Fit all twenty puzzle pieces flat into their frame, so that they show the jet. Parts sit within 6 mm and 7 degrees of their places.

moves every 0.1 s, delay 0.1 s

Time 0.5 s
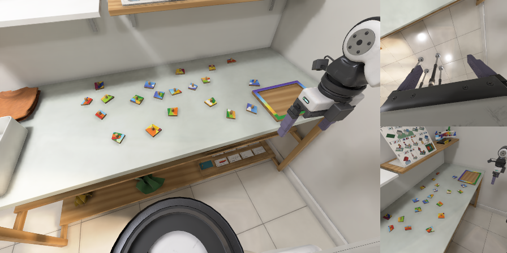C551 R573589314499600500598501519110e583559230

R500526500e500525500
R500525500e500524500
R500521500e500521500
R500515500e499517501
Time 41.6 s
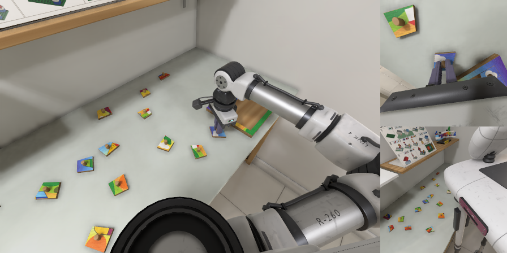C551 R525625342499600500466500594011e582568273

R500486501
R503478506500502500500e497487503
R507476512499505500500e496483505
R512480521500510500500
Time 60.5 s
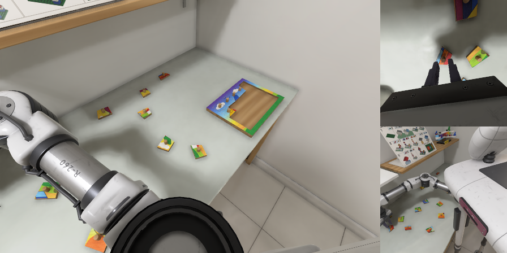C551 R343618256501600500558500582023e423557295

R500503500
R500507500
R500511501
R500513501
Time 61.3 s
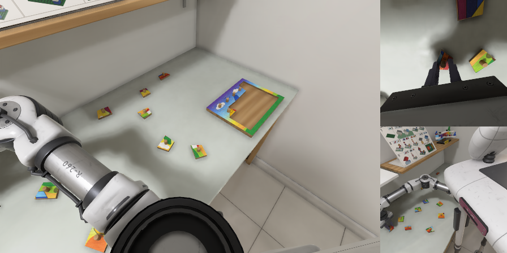C551 R343625256501600500558500582023e423561296

hold
hold
hold
hold
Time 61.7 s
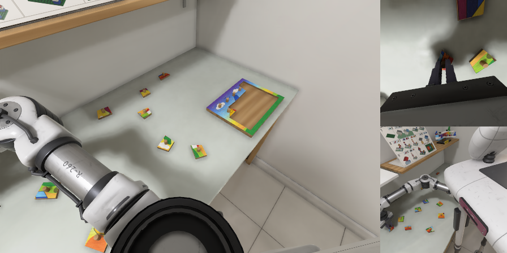C551 R343625256501600500558500582010e423561296

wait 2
R500493500
R501485500e502490499
R506478503500501500500e506485503
R512476507500502500500e512484510
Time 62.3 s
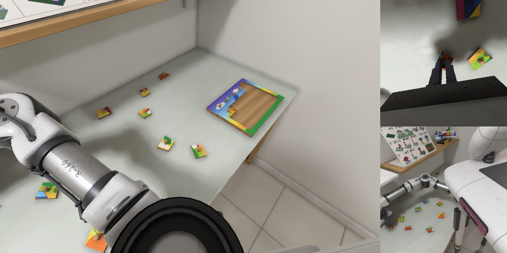C551 R343621256500600500558500582010e423559296

R523480515500503500500e521485521
R535487521500505500500e530486530
R543493526499507500500e537487534
R546498527499508499500e542489534
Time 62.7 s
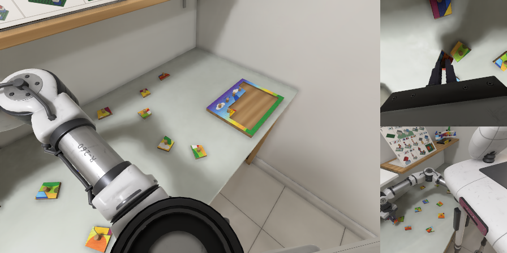C551 R355614263500600500563500578010e432553304

R548500528500508499500e544491532
R549500528500508499500e545501532
R548500529500508500500e546509531
R548501529500509500500e549506527
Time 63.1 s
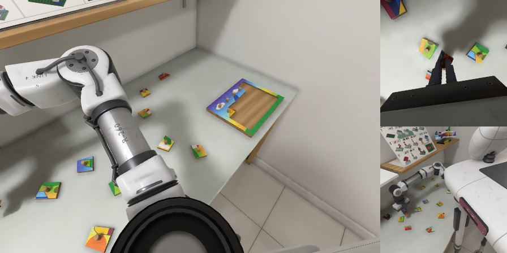C551 R376613275500600500572500570010e451549318

R548500529500509499500e551499521
R548500529500508499500e553497517
R548500529500508499500e555497514
R548500529500508499500e557499511
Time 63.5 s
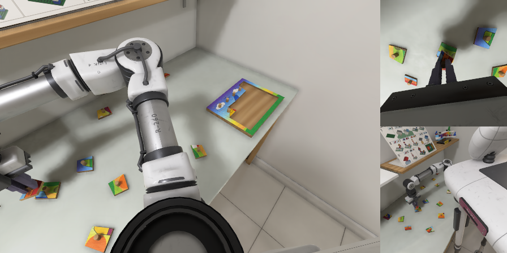C551 R397613287500600500580500560010e473550328

R548500528500508500500e558500506
R548501528500508500500e559500502
R548500529500508499500e558500498
R548500529500508499500e557502494
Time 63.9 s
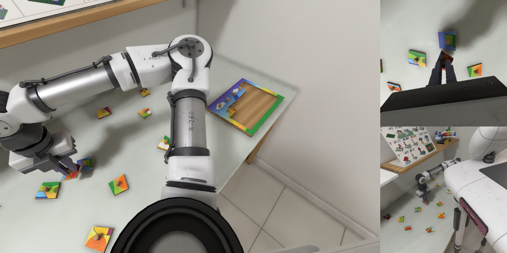C551 R418613299499600500586501550010e498550331

R548500528500509500500e558505490
R548500528500509500500e558505486
R548500529500508499500e555505482
R548500529500508499500e552507479
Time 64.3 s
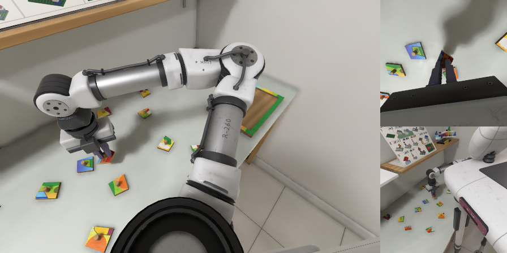C551 R439613311499600500592501539010e524552327

R548500528500508499500e550507476
R548500528500508500500e547507473
R548500528500508500500e543507471
R548500529500508499500e539507471
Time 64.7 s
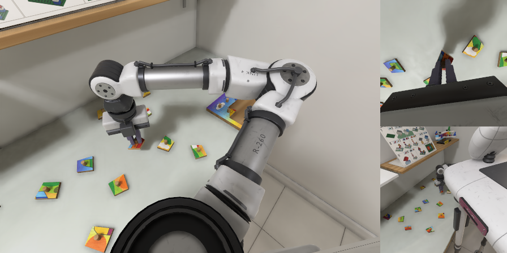C551 R459613323499600499596501527010e546555317

R548500528500508499500e534507471
R548500528500508499500e530499469
R548500528500508500500e526496469
R548500528500509500500e523501472
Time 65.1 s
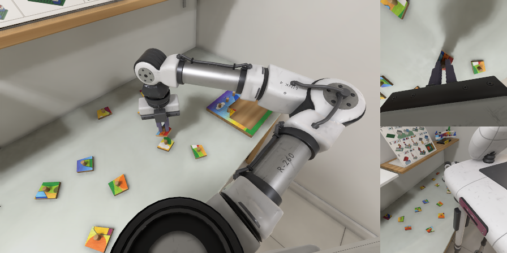C551 R480613336499600499599501516010e562557304

R548500528501509499500e520506476
R548500528501508499500e515506480
R548500528500508499500e512504483
R548501528500508500500e510504485
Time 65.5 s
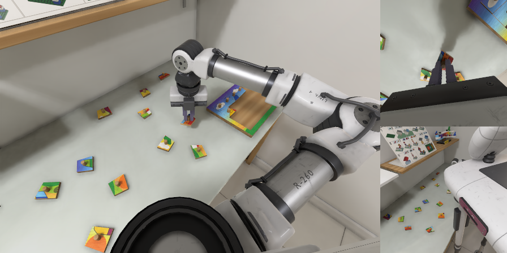C551 R501613348499600500600501503010e570559293

R548501528500508500500e508504488
R548500528500508500500e505503492
R548500528500508499500e503502495
R548500528500508499500e502502497
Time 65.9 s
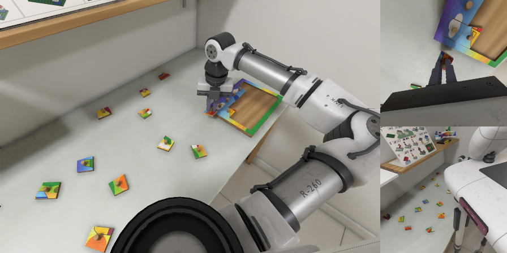C551 R522613360499600499600501491010e574561288

R547500527501506499500e500502501
R544501526501504499500e499503503
R537505523e498504505
R528508518
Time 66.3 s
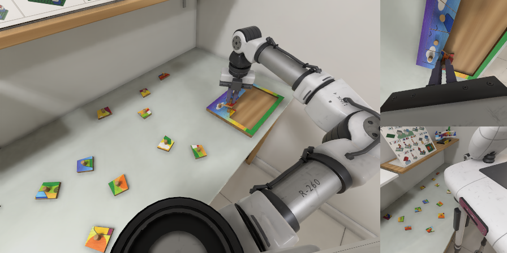C551 R542614371499600500598501483010e574562288

R517509511500500500500
R507509505
R502506501
hold
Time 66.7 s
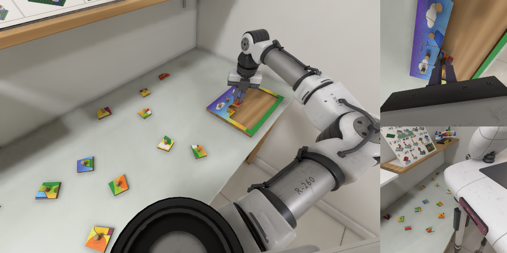C551 R548618375499600500598501483010e573565290

R500500500
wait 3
R499504500
R499508500
R500510500
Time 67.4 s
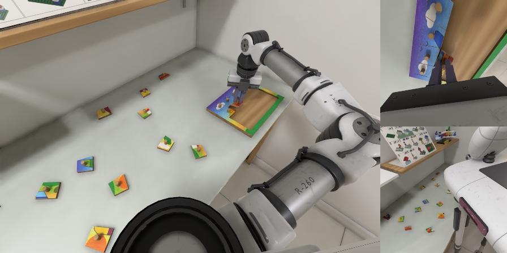C551 R548618375499600500598501483010e574565290

R500509500
R499507500
R498505500
R498503500
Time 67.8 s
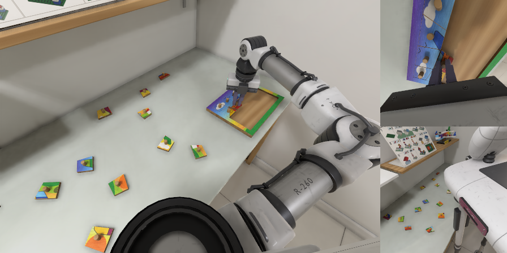C551 R548622375499600500598501483010e574567290

R499502500
R499501500
hold
hold
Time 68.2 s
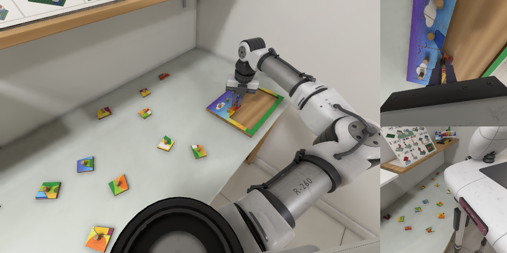C551 R547623375499600500598501483010e574568290

R500501501501500500512
hold
R500501500500500500500
hold
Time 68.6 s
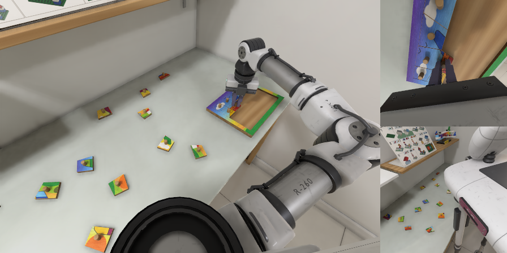C551 R547623375499600500598501483015e574568290

R500500500
hold
R500496500
R500490500
R497483496e500488497
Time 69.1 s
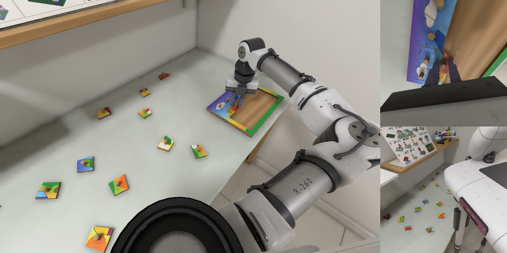C551 R547623375499600500598501483022e574568290

R493479491
R486481481500501500500
R478487470500502500500
R472493462500502500500e509492478
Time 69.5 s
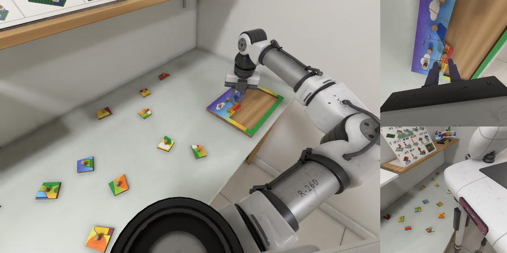C551 R544615371500600500598500482022e575563287

R469497459499502500500e508493479
R468500457499502501500e507494480
R467500456499502501500
R467500456500503500500
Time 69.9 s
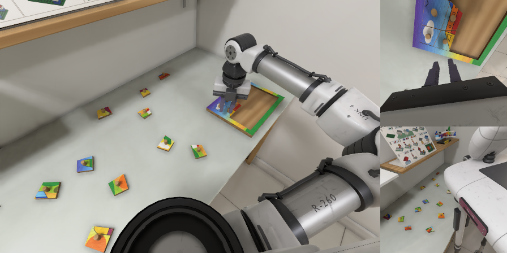C551 R531613354500600500598500479022e578560278

R467501457
R467501457499502501500e503494488
R468501458499503501500
R472504462
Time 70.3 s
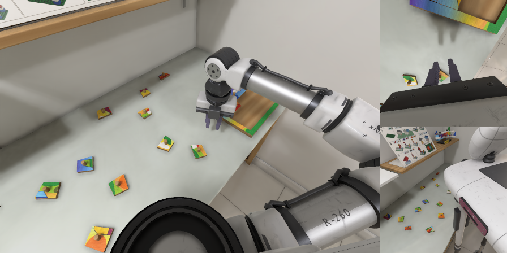C551 R517613335500600500597500476022e580558272

R478508470
R485510480
R492511490
R496508497
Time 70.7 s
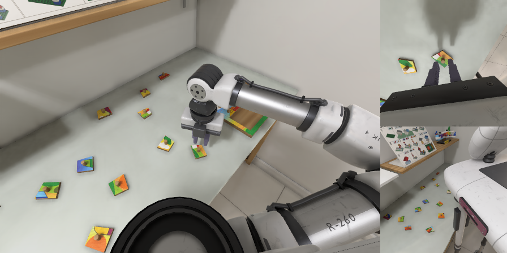C551 R507616322500600500597500474022e580558270

hold
R500501500
hold
hold
R500503500
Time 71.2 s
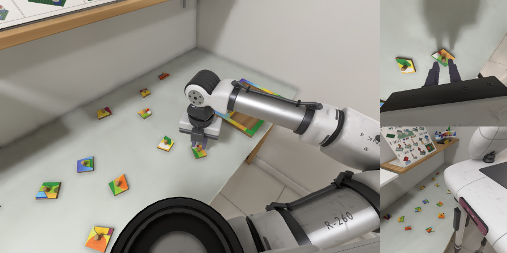C551 R506619321500600499597500474022e580559271

R500507500
R500511500e500503501
R500513500e500503501
R500512500e500503501
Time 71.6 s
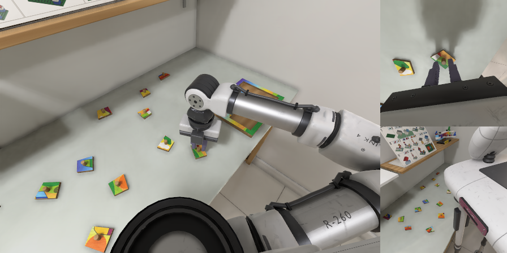C551 R507622321500600499597500474022e581560271

R500509500500500500477
R500505500
R500502500
R500501500
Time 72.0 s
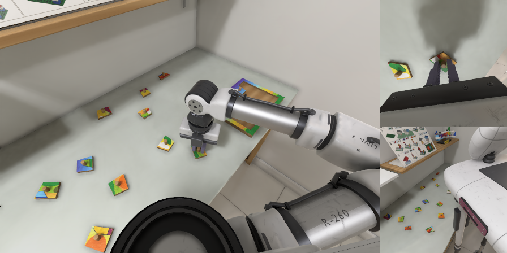C551 R506625321500600499597500474012e581561271

hold
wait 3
R500494500
R501486501
R505479504500498500500
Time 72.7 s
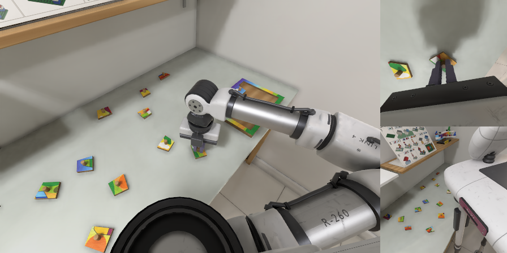C551 R506624321500600499597500474010e581560271

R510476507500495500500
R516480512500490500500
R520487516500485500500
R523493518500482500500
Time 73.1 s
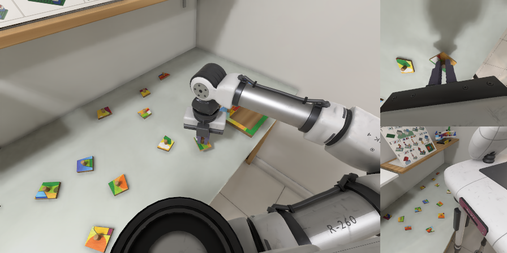C551 R511615324500600499598500482010e581559269

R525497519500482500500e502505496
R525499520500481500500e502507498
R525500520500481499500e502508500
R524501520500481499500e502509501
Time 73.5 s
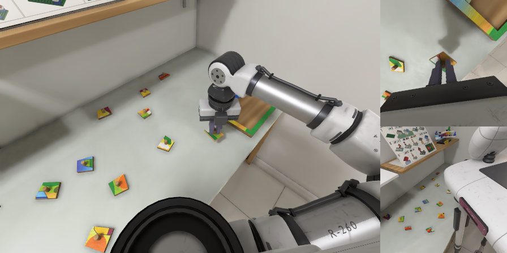C551 R521613332499600499600501509010e582562267

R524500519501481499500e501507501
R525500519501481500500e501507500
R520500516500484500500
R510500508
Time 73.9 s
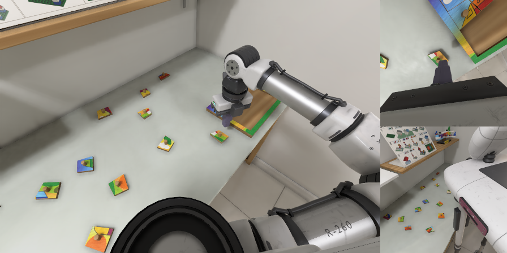C551 R532613341499600500593501537000e583566268

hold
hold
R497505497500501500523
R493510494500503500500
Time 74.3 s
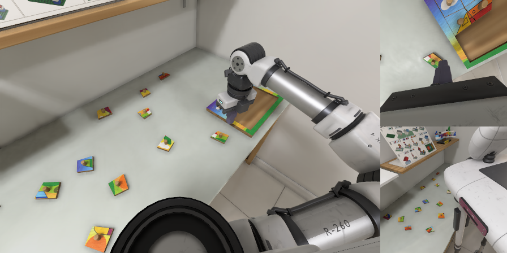C551 R534613343499600499590501544000e582566268

R489512489500506500500
R487511486500507500500
R489507488500506500500
R492502492
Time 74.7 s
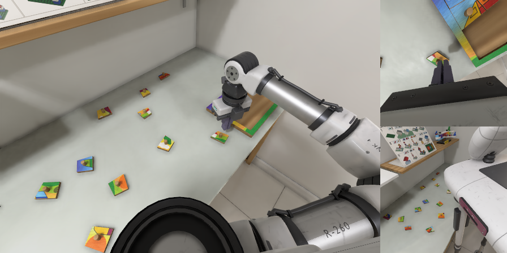C551 R530618338499600499593501537010e583568267

R495500496500502500500
hold
R500500500500500500500
hold
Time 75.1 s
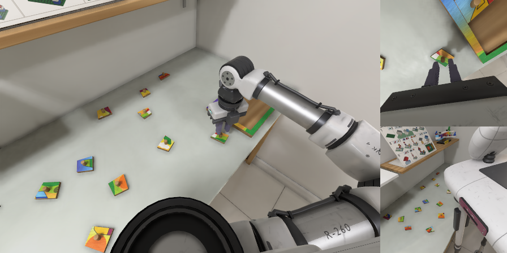C551 R528618336500600499594501534023e583568267

hold
R499503500
R498507500
R498511500
R499513500e500505501
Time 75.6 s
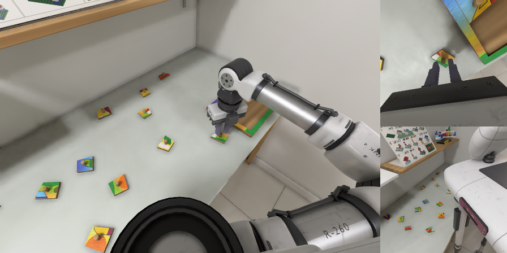C551 R527620336500600499594501534023e583569267

R500512500e500503500
R500509500500500500477e500502500
R500506499
hold
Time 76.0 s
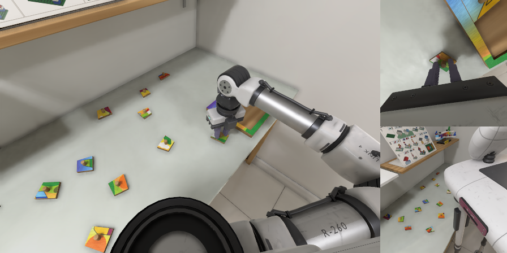C551 R527625336500600499594501534023e583571267

hold
hold
hold
hold
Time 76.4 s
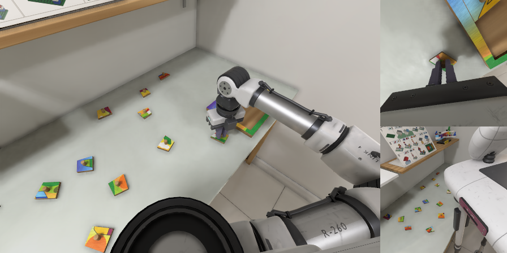C551 R527625336499600499594501534010e583571267

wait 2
R500493501
R501485501500499500500
R505478504500497500500
R511476508500495500500
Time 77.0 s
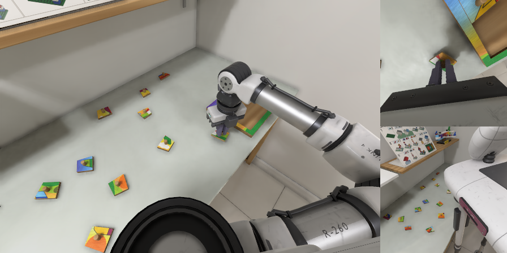C551 R527621336499600499594501535010e583570267

R517480514500490500500
R522487518500485500500e499497503
R526494521500482500500e499499504
R528498522500481500500
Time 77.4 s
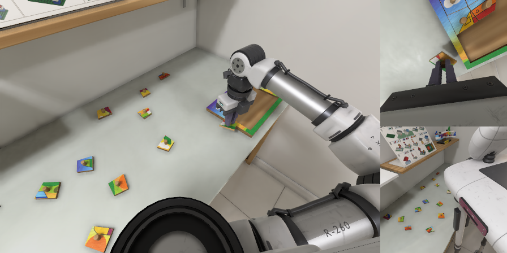C551 R535613343499600499586501551010e583567268

R528500523500481500500
R528500523501481499500
R528500522501481499500
R529500522500481500500e497499509
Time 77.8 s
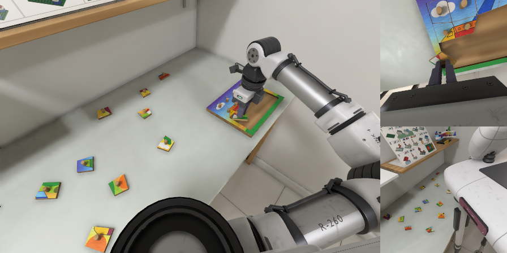C551 R548613353499600500568501573010e582569271

R528500523500481500500
R528500523501480499500
R528500523501480499500
R528500523500481500500
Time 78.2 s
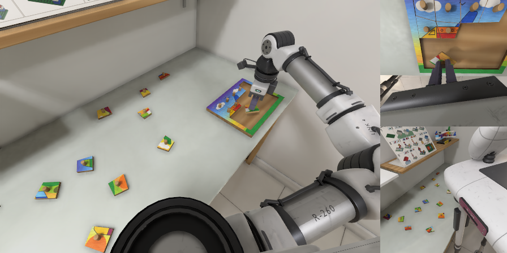C551 R560613362499600500544501590010e580569276

R528500523500481500500
R528500523501481499500
R528500523501480499500e491496518
R528500523501480500500e490495519
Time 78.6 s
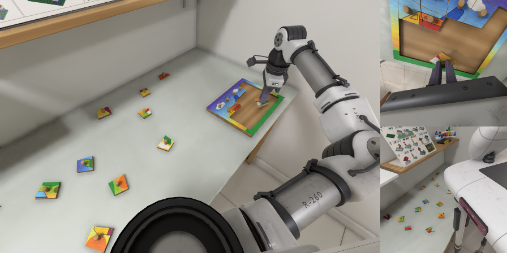C551 R572613372499600500517500599010e577570284

R528500522500481500500
R527502522500482499500
R526505522501486499500
R523508519501492499500
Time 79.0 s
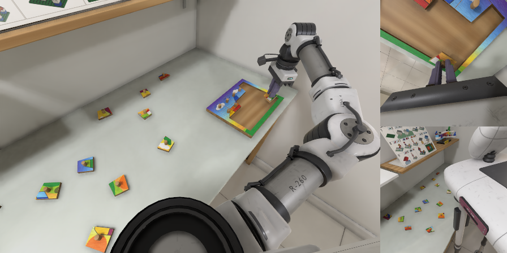C551 R585615382499600499490500599010e572570294

R515510513500496499500
R507509507
R502505502
R501502500
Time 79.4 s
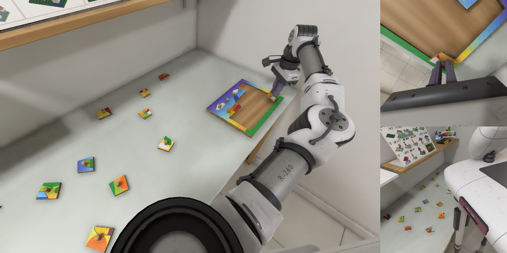C551 R590618387499600500484500599010e566571301

hold
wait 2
R500504500
R500509500501500501500
R501511500
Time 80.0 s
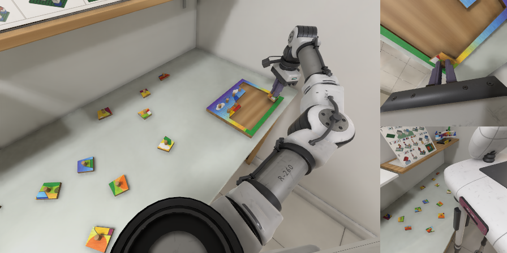C551 R590619387500600500484500599010e567572301

R501509500
R500507501
R501505500
R501503500
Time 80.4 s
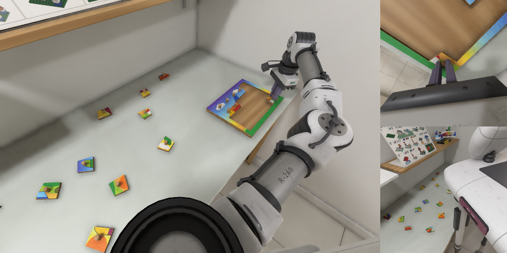C551 R591623387499600501484499599010e567574301

R502502500
hold
hold
R500501500500500500512
